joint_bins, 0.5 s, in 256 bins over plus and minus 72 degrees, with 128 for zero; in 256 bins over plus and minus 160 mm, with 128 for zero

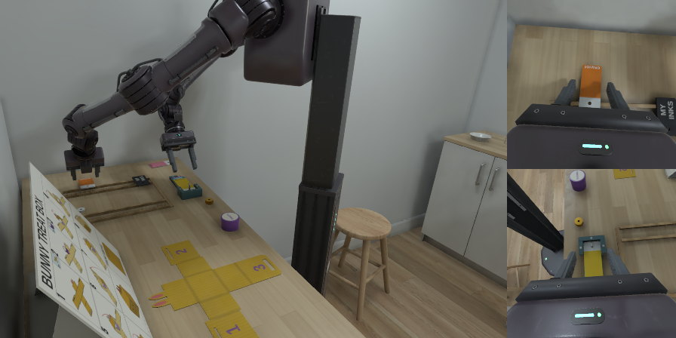R joints 72 7 -117 72 -45 31 -162, 337 85 905, -51 42 -75, 63 78 1, 59. L joints 44 32 -61 50 -37 -3 -137, 645 210 862, 44 -38 -81, -65 -76 0, 59. Torso joints 894. Base. Camera -273 1088 1379, 32 -87 -38, -93 -36 5

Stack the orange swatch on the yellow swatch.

128 128 128 128 128 128 128 136 129 123 126 119 131 132 125 146 128 128 128 128
